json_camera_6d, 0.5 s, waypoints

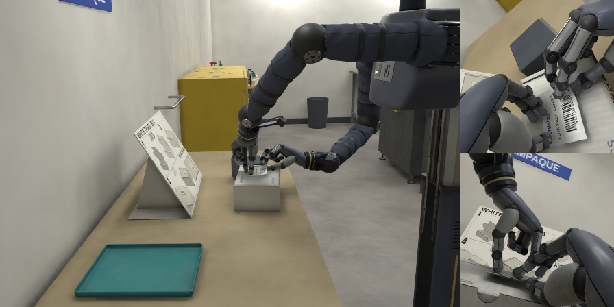R 122 42 1454, -85 52 -12, -52 -85 -1, 6, tips 14 40 124, 27 61 128, 7 62 127, -10 43 56, -21 41 51. L 64 53 1423, 3 97 24, 15 23 -96, 19, tips 15 -30 124, 24 -64 125, 6 -64 125, -10 -40 66, -21 -39 59. Base. Camera 508, -3 -97 -25
{"right": {"position": [0.122, 0.042, 1.454], "rotation": [0.102, -0.054, -0.993, -0.522, -0.853, -0.007], "gripper": 0.006, "thumb": [0.014, 0.040, 0.124], "index": [0.027, 0.061, 0.128], "middle": [0.007, 0.062, 0.127], "ring": [-0.010, 0.043, 0.056], "little": [-0.021, 0.041, 0.051]}, "left": {"position": [0.064, 0.053, 1.423], "rotation": [0.988, -0.066, 0.140, 0.151, 0.230, -0.961], "gripper": 0.019, "thumb": [0.015, -0.030, 0.124], "index": [0.024, -0.064, 0.125], "middle": [0.006, -0.064, 0.125], "ring": [-0.010, -0.040, 0.066], "little": [-0.021, -0.039, 0.059]}, "base": [0.000, 0.000, 0.000]}

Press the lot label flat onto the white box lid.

{"right": {"position": [0.130, 0.041, 1.454], "rotation": [0.102, -0.055, -0.993, -0.523, -0.852, -0.006], "gripper": 0.003, "thumb": [0.015, 0.043, 0.124], "index": [0.027, 0.061, 0.128], "middle": [0.007, 0.061, 0.127], "ring": [-0.010, 0.043, 0.056], "little": [-0.021, 0.041, 0.051]}, "left": {"position": [0.064, 0.061, 1.423], "rotation": [0.988, -0.069, 0.139, 0.151, 0.216, -0.965], "gripper": 0.023, "thumb": [0.014, -0.030, 0.124], "index": [0.025, -0.071, 0.126], "middle": [0.006, -0.066, 0.127], "ring": [-0.010, -0.040, 0.066], "little": [-0.021, -0.039, 0.059]}, "base": [0.000, 0.000, 0.000]}
